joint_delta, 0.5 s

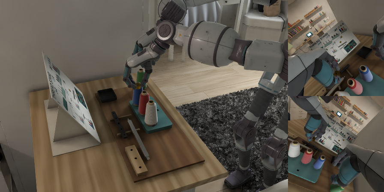R joints 52 63 -40 126 34 -88 67, 623 -339 208, 2 -3 -100, 94 -34 3, 32, tips 22 29 153, 34 81 155, 9 83 155. L joints 94 12 -86 86 49 -64 50, 764 -208 203, 1 0 -100, -87 49 -1, 16, tips 22 -40 153, 34 -77 154, 8 -76 154. Torso joints 520. Camera 1340 645 807, -49 -68 -54, -81 58 0

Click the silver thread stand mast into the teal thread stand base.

R590363449397447453453493t500505500i500498500m501497499 L492647503645498484524485t501490497i499504499m500504499
